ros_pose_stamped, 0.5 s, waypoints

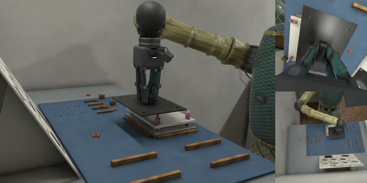R 716 125 118, 0 -1 -100, 98 20 -1, 22. Base. Camera 990 931 342, -28 -93 -24, -96 28 3
pose: {position: {x: 0.7160, y: 0.1247, z: 0.1175}, orientation: {x: -0.632, y: -0.775, z: 0.003, w: 0.000}}
gripper: {position: 0.0216}
base: {forward: 0.0000, left: 0.0000, turn_left: 0.000}

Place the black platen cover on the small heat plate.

pose: {position: {x: 0.6852, y: 0.1041, z: 0.1156}, orientation: {x: -0.632, y: -0.775, z: 0.003, w: 0.000}}
gripper: {position: 0.0002}
base: {forward: 0.0002, left: 0.0000, turn_left: 0.000}
